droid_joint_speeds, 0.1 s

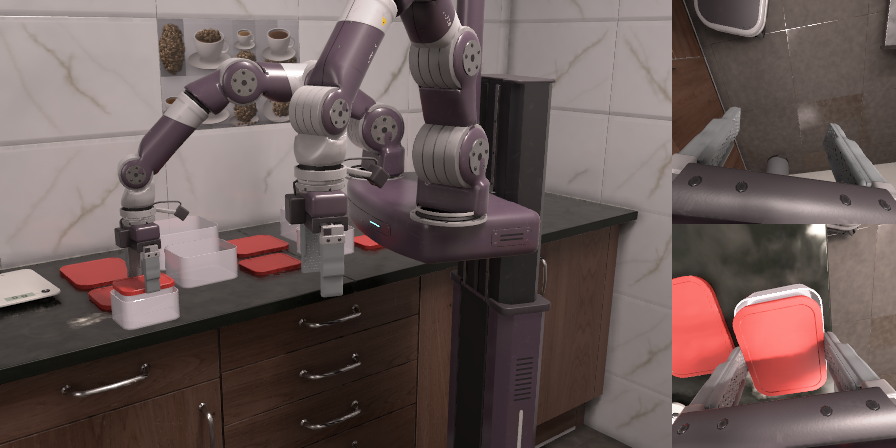R joints -2 54 21 61 0 44 -18, 565 -168 933, -1 0 -100, -34 94 0, 84. L joints 33 10 16 115 0 39 -33, 336 367 1094, 0 0 -100, 0 100 0, 94. Torso joints 801. Base. Camera 585 1277 1411, -28 -93 -25, -96 29 0

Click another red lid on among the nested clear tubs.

[0.00, 0.05, 0.01, -0.02, 0.00, -0.03, 0.00, 0.21, 0.00, 0.00, 0.00, 0.00, 0.00, 0.00, 0.00, 0.00, 0.000, 0.000, 0.000, 0.00]
